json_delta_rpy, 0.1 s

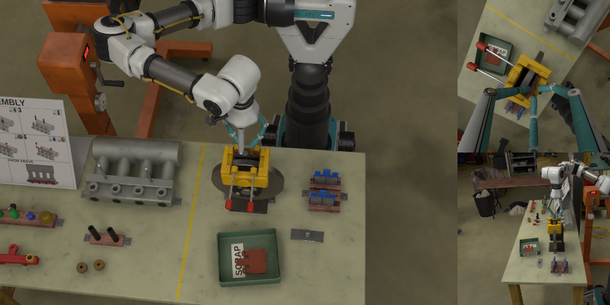R 432 -138 1037, 0 0 -100, -100 -4 0, 20, tips 0 -16 199, 14 8 200, -14 8 199. Camera 1211 54 2319, -50 -16 -85, -17 98 -8

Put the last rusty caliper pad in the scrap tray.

{"arm": {"position": {"x": -0.2, "y": 0.0, "z": -1.9}}}
